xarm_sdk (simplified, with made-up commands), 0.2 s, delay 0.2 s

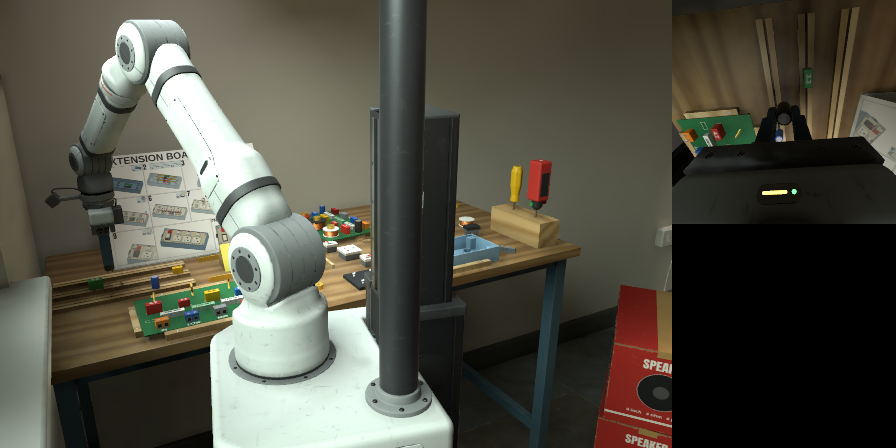R 384 -485 95, 0 0 -100, 21 -98 0, 21. Base. Camera 142 766 544, -21 -93 -31, -97 23 -2
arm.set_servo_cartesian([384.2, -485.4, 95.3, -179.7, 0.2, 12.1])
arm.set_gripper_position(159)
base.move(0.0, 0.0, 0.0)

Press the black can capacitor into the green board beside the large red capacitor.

arm.set_servo_cartesian([332.3, -393.7, 95.7, -179.4, 0.3, 12.1])
arm.set_gripper_position(0)
